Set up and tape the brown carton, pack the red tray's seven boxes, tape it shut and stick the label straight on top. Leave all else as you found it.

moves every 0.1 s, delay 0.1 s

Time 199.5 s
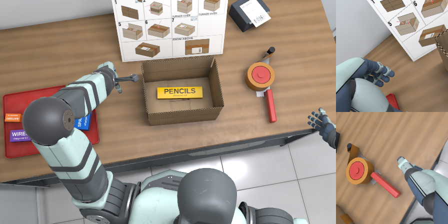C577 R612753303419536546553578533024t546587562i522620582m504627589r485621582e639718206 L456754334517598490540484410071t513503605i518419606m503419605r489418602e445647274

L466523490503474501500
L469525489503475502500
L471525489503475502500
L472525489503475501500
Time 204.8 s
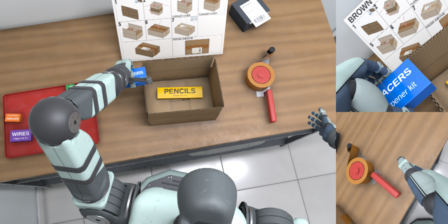C577 R612753303419536546554578533024t546587562i522620582m504627588r485621582e639718206 L476749335519597488517484403050t513491605i518428605m503428605r489427602e451646274

L563498505500507499500
L562498504500507499500
L561498504500507499500
L560501504500507500500t499486499
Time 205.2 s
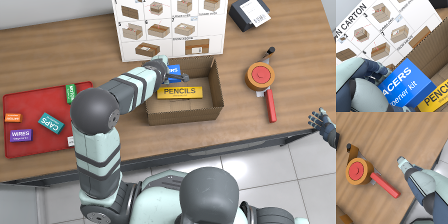C577 R612753303419536546553578533024t546587562i522620582m504627588r485621582e639718206 L504749337518597485506483402050t514491605i518428605m503428605r489428602e468648278

L550516503500505500500
L537532502
L519543502500500499500
L505548501
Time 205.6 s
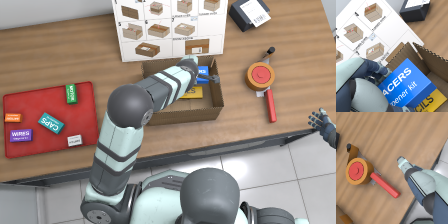C577 R612753303419536546553578533024t546587562i522620582m504627588r485621582e639718206 L526756339516597483499483402050t513491605i518428605m503428605r489428602e483656284

L497549500
L497549498
L498549498e504538524
L499547499e502540523
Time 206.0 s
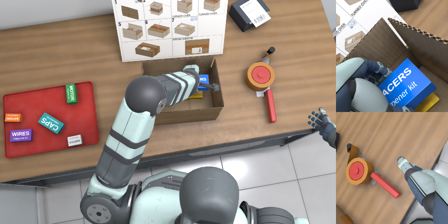C577 R612753303419536546554578533024t546587562i522620582m504628588r485621582e639718206 L527777339517597483500482402050t513491605i518428605m503428605r489428602e489669293

L498536500e503531515
L498523499e505521508
L498517499
Rm500501498 L498515499
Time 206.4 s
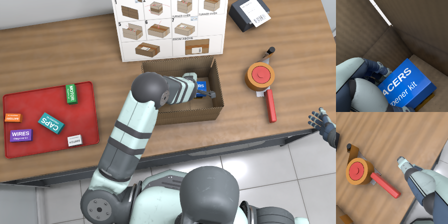C577 R612753303419536546553578533024t546587562i522620582m504628587r485621582e639718206 L527793339517597483500482402050t513491605i518428605m503428605r489428602e490682300

L499509499
Rm500502497
Rm500502497
hold
Lt500490499i500506500m500503500
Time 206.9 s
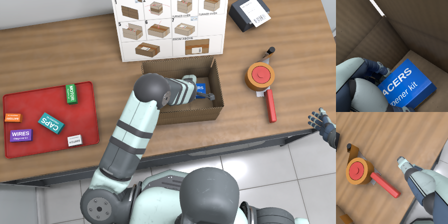C577 R612753303419536546553578533024t546587562i522620582m504627589r485621582e639718206 L527797339518597483500483401050t513491605i518428605m503428605r489428602e491685301

Lt500496500i500502500m500501500r500501500
Lt500501500i500499500m500499500r500499500
hold
Li500499500m500499500r500498500
Lt500501500i500499500m500499500
Lt500503500i500497500m500497500r500496500
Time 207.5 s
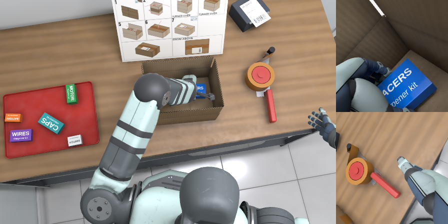C577 R612753303419536546553578533024t546587562i522620582m504626589r485621582e639718206 L527797339517597483500483401054t513493605i518427605m503427605r489427602e491686301

Lt500507500i500494500m500494500r500494500
Li500495500r500496500
Lm500497500r500498500
L499496499
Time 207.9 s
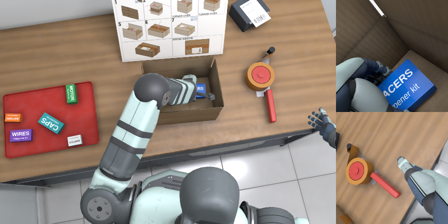C577 R612753303419536546553578533024t546587562i522620582m504626589r485621582e639718206 L527797339518597483500483402062t513497605i518423605m503423605r489422602e491686301

L499480499
L499461500
L499444499
L499434498
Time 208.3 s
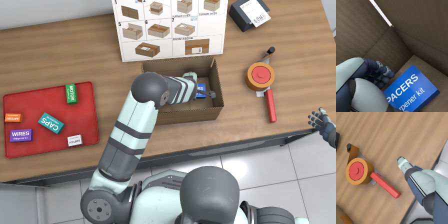C577 R612753303419536546553578533024t546587562i522620582m504626589r485621582e639718206 L527792339518597483500483401066t513500605i518421605m503421605r489421602e489679299

L499430499
L496433499
L484447498
L470463497i500502500m500502500r500502500
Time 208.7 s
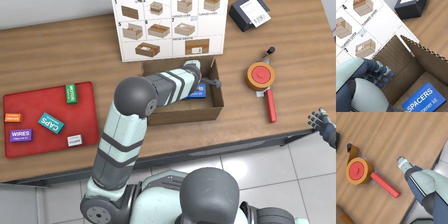C577 R612753303419536546553578533024t546587562i522620582m504626589r485621582e639718206 L527764339517597483500483401067t513500605i518421605m503421605r489421602e482659288

L453480496500501501500m500501500
L440493495500502501500t500495500i500504500m500502500
L435499494500503501500t499500499i500501500
L435499494500503501500t499501500i500501500
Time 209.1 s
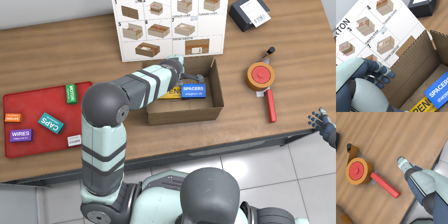C577 R612753303419536546553578533024t546587562i522620582m504627589r485621582e639718206 L509750338516597483498483401064t513499605i518423605m503422605r489423602e467650282

L435498493501503501500t499500500i500499500
L436499493501503501500t500499500
L436499493500503501500
L435500493500503502500
